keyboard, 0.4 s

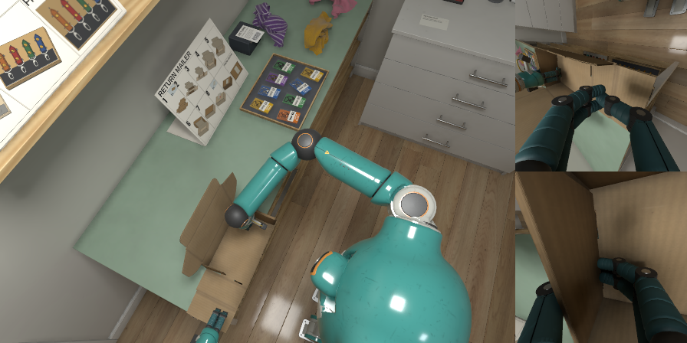R -87 1169 384, 11 95 31, -43 32 -84, 3, tips 0 -18 145, 12 2 140, -12 4 140. L -172 1098 43, 20 72 66, -30 69 -66, 0, tips 0 1 143, 12 -2 146, -12 -3 145. Base. Camera 2032, -5 90 44, 100 5 0

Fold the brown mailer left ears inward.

R> x3 L> d53 f44 s16 k2 e4 l1
